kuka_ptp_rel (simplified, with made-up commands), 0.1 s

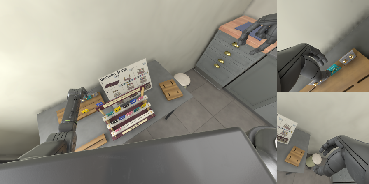R joints 75 105 -42 126 98 -80 26, 360 -400 1371, 0 0 -100, 100 0 0, 36, tips 13 15 104, 20 63 105, 5 63 105, -9 34 56, -18 32 50. L joints 18 17 -5 63 2 -47 26, 569 345 863, 0 0 -100, -92 -39 0, 19, tips 13 -23 104, 20 -55 105, 6 -55 105, -8 -34 55, -18 -33 50. Torso joints 921. Base. Camera 120 -11 1575, 51 -7 -86, -14 -99 0

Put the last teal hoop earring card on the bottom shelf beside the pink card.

R: GRIP(36.0)
L: GRIP(19.4)
